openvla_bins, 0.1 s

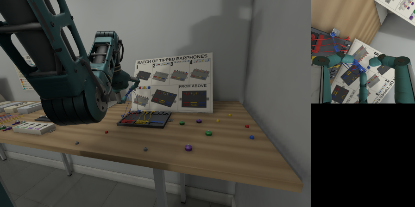R -134 -55 641, 12 32 94, 12 -94 31, 43, tips 0 -34 139, 21 12 134, -27 16 137. Base. Camera 255, -10 -95 -30

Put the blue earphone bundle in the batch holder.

134 129 126 126 120 102 49 128 128 128 128 128 128 128 128 128 128 128 128
